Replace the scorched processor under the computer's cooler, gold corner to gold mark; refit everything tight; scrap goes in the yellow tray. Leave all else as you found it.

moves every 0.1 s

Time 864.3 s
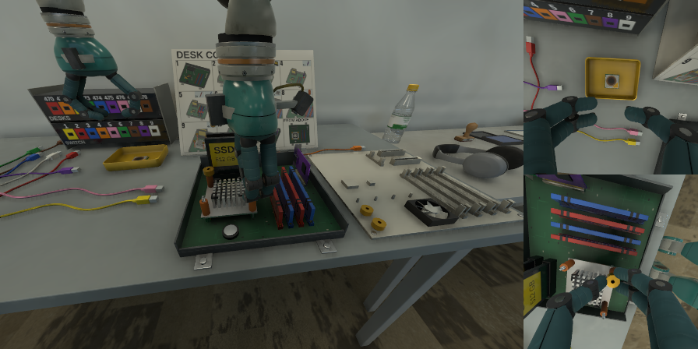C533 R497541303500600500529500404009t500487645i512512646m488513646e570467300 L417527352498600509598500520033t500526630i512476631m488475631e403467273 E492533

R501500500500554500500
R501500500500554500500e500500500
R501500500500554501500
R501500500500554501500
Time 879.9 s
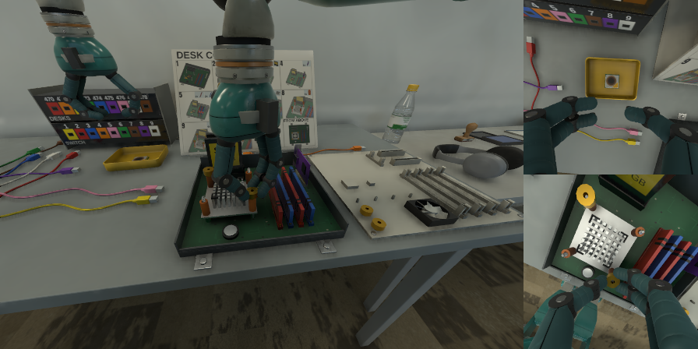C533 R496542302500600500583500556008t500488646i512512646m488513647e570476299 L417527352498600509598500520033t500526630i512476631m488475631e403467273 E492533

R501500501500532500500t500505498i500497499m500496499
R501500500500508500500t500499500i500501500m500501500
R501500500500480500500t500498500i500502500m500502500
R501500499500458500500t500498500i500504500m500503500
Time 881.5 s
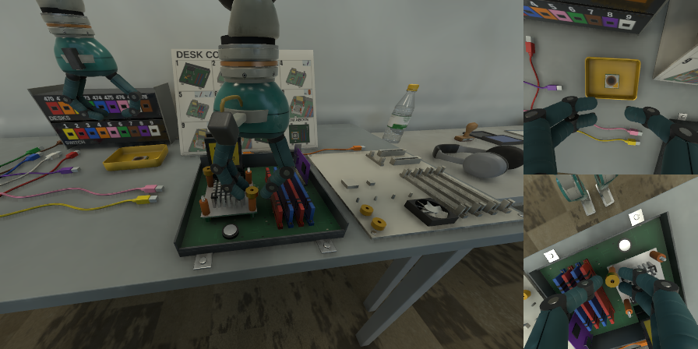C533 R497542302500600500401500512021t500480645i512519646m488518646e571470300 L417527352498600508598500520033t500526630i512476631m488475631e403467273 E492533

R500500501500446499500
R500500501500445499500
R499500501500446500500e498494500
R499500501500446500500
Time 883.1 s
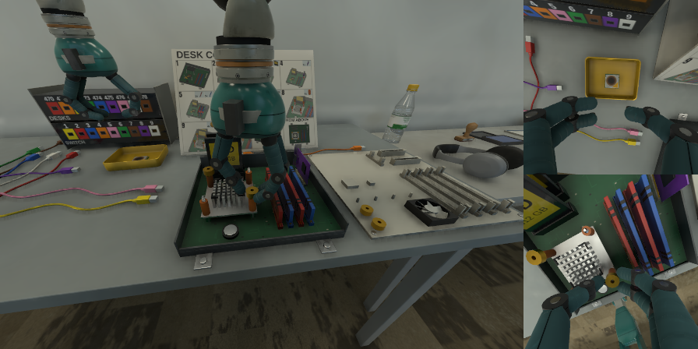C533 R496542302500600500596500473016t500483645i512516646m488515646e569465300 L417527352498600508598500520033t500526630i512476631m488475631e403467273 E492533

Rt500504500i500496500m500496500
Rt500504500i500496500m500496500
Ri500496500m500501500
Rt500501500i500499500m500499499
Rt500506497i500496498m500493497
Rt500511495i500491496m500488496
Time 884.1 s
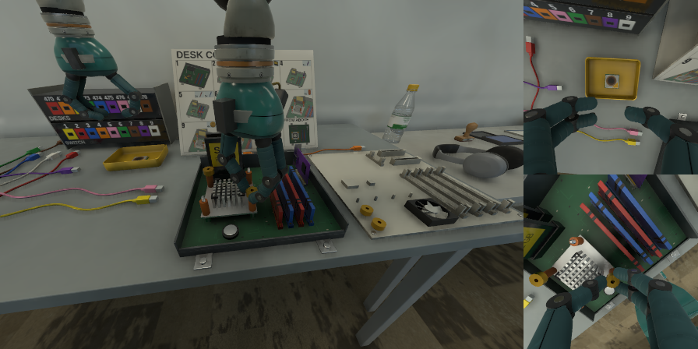C533 R496542302500600500578500437009t500487645i512512646m488513646e569466300 L417527352498600509598500520033t500526630i512476631m488475631e403467273 E492533

R501500501500553501500e500500500
R501500501500554500500
R501500500500554500500
R501500500500554501500
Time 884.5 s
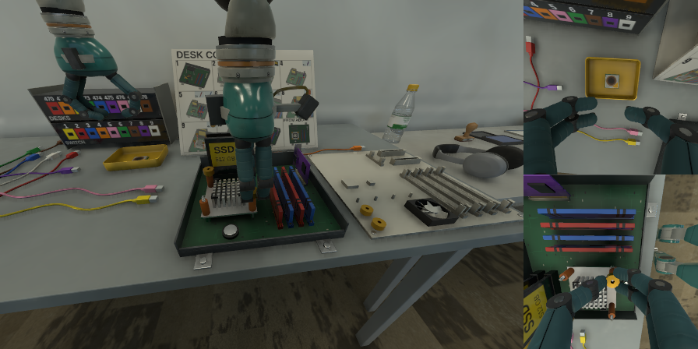C533 R497542303500600500519500402009t500487645i512512646m488513646e569467300 L417527352498600509598500520033t500526630i512476631m488475631e403467273 E492533

R501500500500554501500e502501499
R501500500500554501500
R501500500500555500500
R501500500500554500500
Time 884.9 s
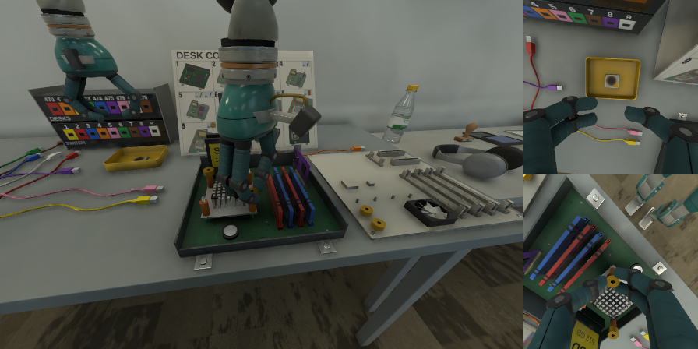C533 R497542302500600500435500424008t500487645i512512646m488513646e570468300 L417528352498600509598500520033t500526630i512476631m488475631e404467273 E492533

R500500500500554500500e501502500
R500500499500554501500t500512495i500491497m500489496
R500500499500554501500t500514493i500490496m500488495
R500500500500554501500t500516492i500489495m500486494e501502500
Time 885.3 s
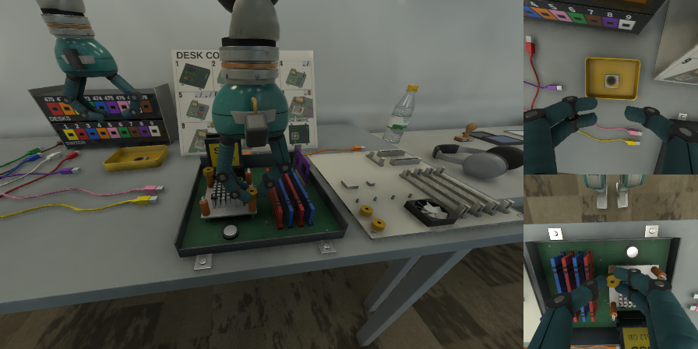C533 R497542302500600500401500484008t500487645i512512646m488513646e571470299 L417527352498600509598500520033t500526630i512476631m488475631e404467273 E492533

R500500500500554500500t500511495i500492497m500490496
R500500500500554500500t500512495
R499500500500554500500t500514493i500490496m500488495
R499500500500554501500t500516492i500489495m500487494e500502500
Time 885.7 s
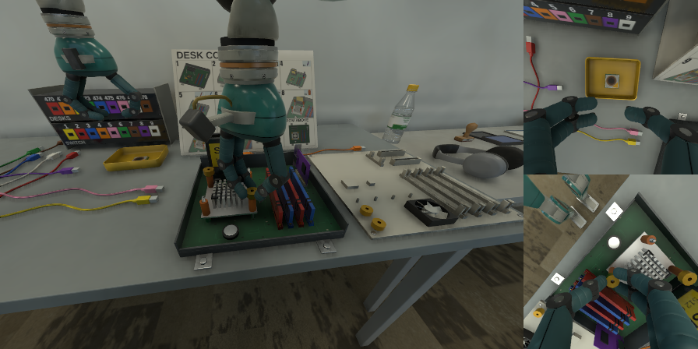C533 R497542301500600500419500559008t500487645i512511646m488513646e571472299 L417527352498600509598500520033t500526630i512476631m488475631e404467273 E492533

R499500500501555501500t500517492i500488495m500486494
R499500500500554500500i500489495
R499500500500554500500
R499500501500554500500
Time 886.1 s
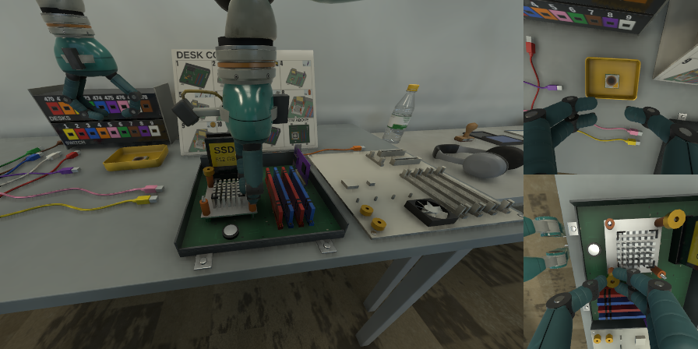C533 R497542301500600500496500600008t500487645i512511645m488512646e571473299 L417527352498600509598500520033t500526630i512476631m488475631e403467273 E492533

R500500501500555501500e500503500
R500500501500555501500
R500500501500551500500
R500500501500533500500
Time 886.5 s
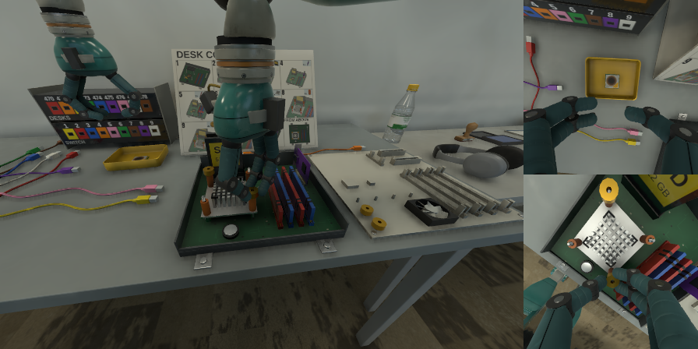C533 R496542301500600500560500580008t500487645i512510645m488513646e571475299 L417527352498600509598500520033t500526630i512476631m488475631e403467273 E492533

hold
Ri500491497m500485494
hold
R501500500500504500500
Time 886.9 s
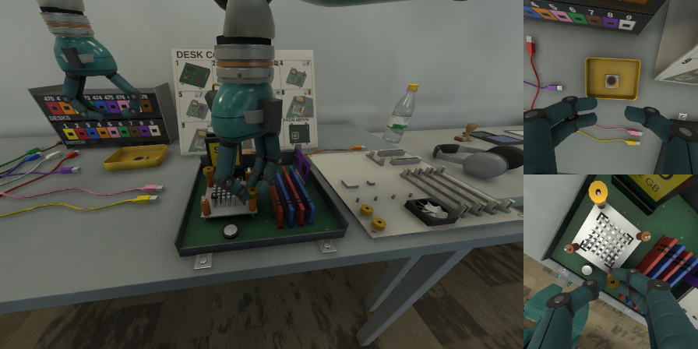C533 R496542302500600500568500573008t500487645i512510645m488514646e571476299 L417527352498600509598500520033t500526630i512476631m488475631e403467273 E492533

R501500500500524500500
R501500501500541500500e500502499
R501500500500531500500i500493497m500482493
R501500498500512500500i500497498
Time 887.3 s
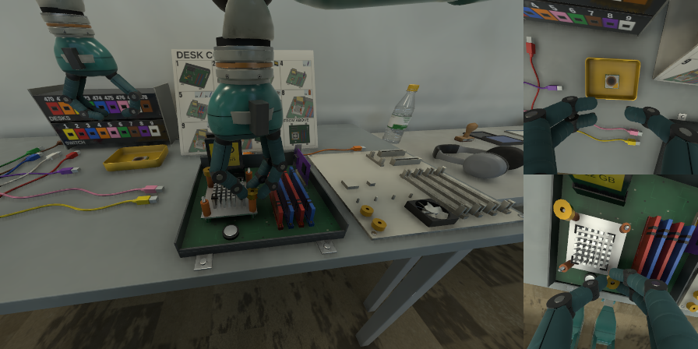C533 R496542302500600500592500540006t500487645i512506645m488515647e571477299 L417527352498600509598500520033t500526630i512476631m488475631e404467273 E492533

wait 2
Rt500513494i500498499m500486494
Rt500504498i500499499m500495498
Rt500499500i500501500m500501500
R502500498t500498500i500502500m500502500
Rt500497500i500504500m500503500
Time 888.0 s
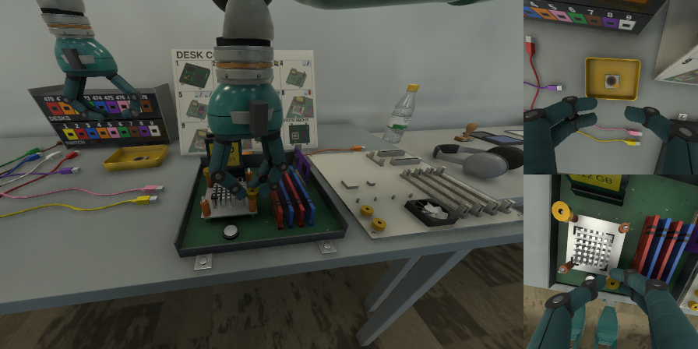C533 R496542302500600500592500539010t500485645i512506644m488517647e571477299 L417527352498600508598500520033t500526630i512476631m488475631e404467273 E492533

R502499498t500496500i500505500m500504500
R502492498t500494501i500513502m500505500
R503484498i500516503m500502500
R507481498i500512502
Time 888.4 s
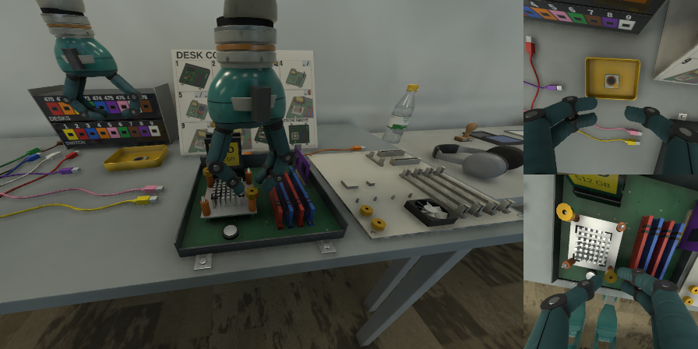C533 R497538302500600500592500539024t500479646i512519646m488521647e571475299 L417527352498600509598500520033t500526630i512476631m488475631e403467273 E492533

R514484500500495500500t500499500i500504501
R517490501500477499500i500499500m500499500
R518496501500459499500
R522499501500450499500
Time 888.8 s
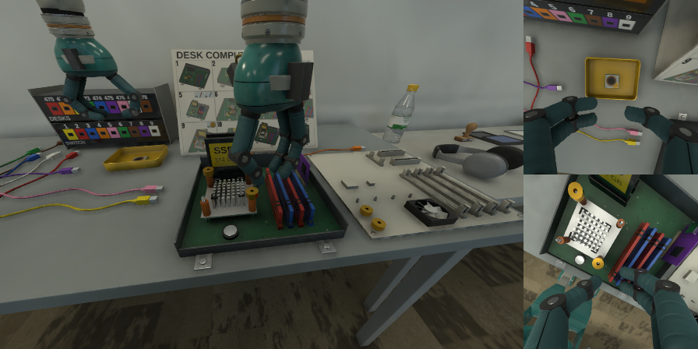C533 R504534302500600501569500573025t500479646i512520646m488520647e578472298 L417527352498600509598500520033t500526630i512476631m488475631e404467273 E492533

R527500502499449499500e526492494
R530500502499449499500e529491492
R531500502500448500500e530492491
R532500502500447500500
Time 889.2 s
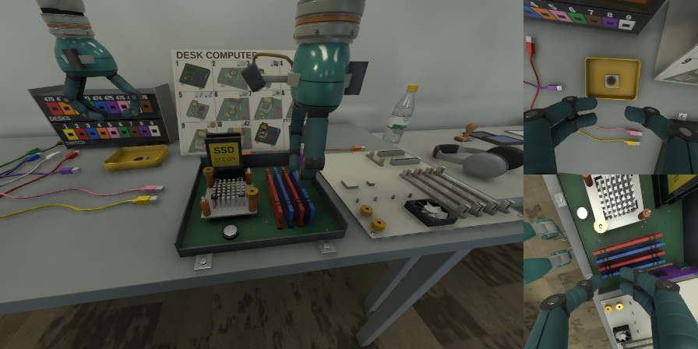C533 R517534303499600500499500600024t500479646i512520646m488520647e590468295 L417527352498600508598500520033t500526630i512476631m488475631e403467273 E492533

R532500502500448499500
R532499502500448499500
R532500502500448499500
R531501502500448499500
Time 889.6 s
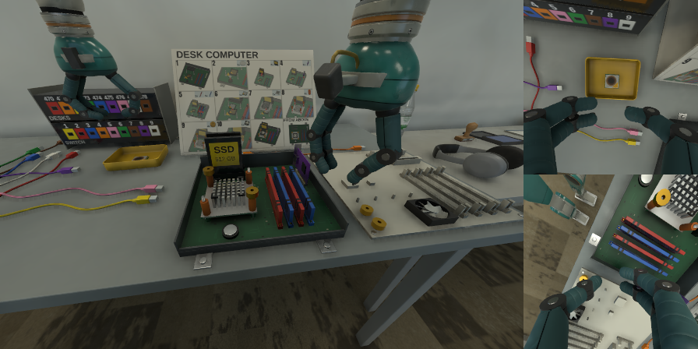C533 R530534304500600500437499577024t500479646i512520646m488520647e602466289 L417527352498600509598500520033t500526630i512476631m488475631e403467273 E492533

R529501502500448499500
R524502501499447499500e518492487
R520504501499449499500e514493489
R517507501500460499500
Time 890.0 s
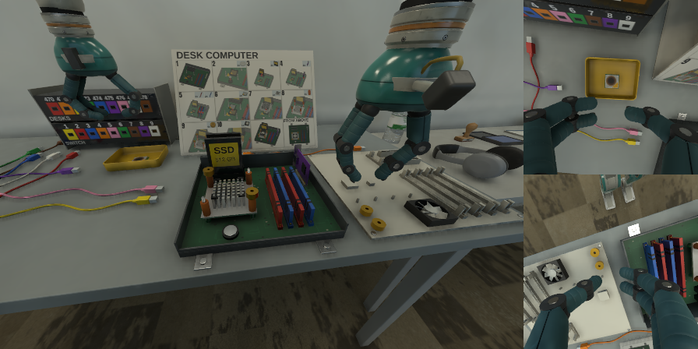C533 R541535304500600500400500505024t500479646i512520646m488520647e611463283 L417527352498600509598500520033t500526630i512476631m488475631e404467273 E492533

R516512501500473499500
R515522501500486500500
R513530502500495500500
R508528501
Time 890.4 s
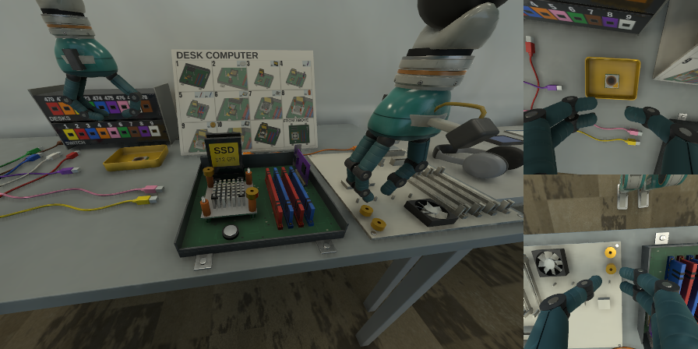C533 R547545305500600499401500486024t500479646i512520646m488520647e615467280 L417527352498600508598500520033t500526630i512476631m488475631e404467273 E492533

R502520500
R500510500
hold
R500500500
hold
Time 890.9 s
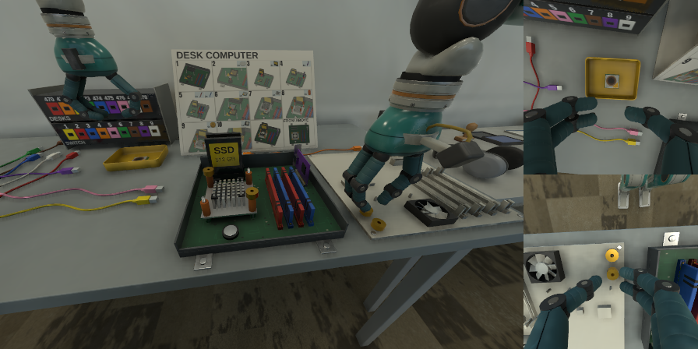C533 R547549305500600500401500486024t500479646i512520646m488520647e615469280 L417527352498600509598500520033t500526630i512476631m488475631e404467273 E492533

R500501500500501500500
R500503500500506500500
R500505500500510500500
R500507500500509500500
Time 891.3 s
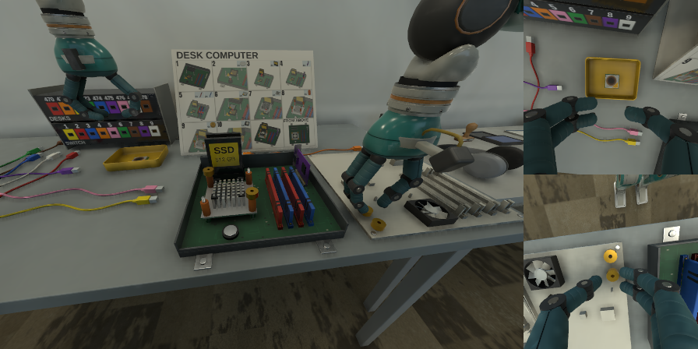C533 R547551305500600500400500496024t500479646i512520646m488520647e614470280 L417527352498600509598500520033t500526630i512476631m488475631e404467273 E492533

R500508499500507500500
R500509499
R500508500t500504500i500496500m500495500
R499505500t500505500i500495500m500494500
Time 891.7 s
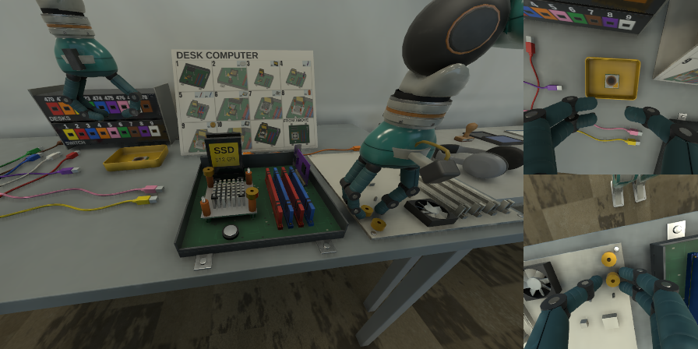C533 R547554304500600500400500501020t500481646i512518646m488518647e614472280 L417527352498600509598500520033t500526630i512476631m488475631e404467273 E492533

Rt500505500m500494499
Rt500505500i500495500m500494500
Rt500505500i500495500m500494500
Rt500501500i500495500m500499500
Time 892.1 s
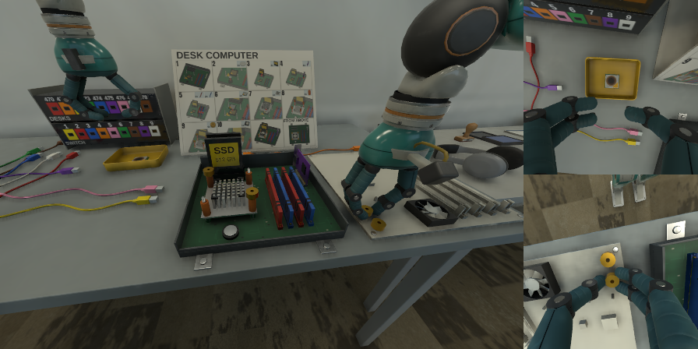C533 R547554304500600500400500500012t500485646i512514647m488513647e614473280 L417527352498600509598500520033t500526630i512476631m488475631e404467273 E492533

Rt500502499i500499500m500498499
Rt500508497i500496498m500493497
Rt500515494i500491496m500488496
R501499500t500518491i500488494m500486494
